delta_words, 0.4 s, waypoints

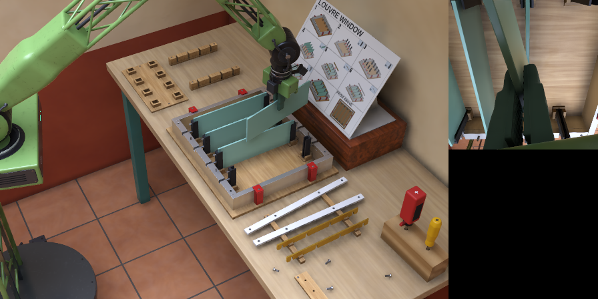R 165 1326 1583, 0 100 0, 67 0 -74, 5. Base. Camera 1493, 0 69 73, 100 1 0

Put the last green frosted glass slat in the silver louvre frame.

R up 1 tipaway 0 close 5 B477576404
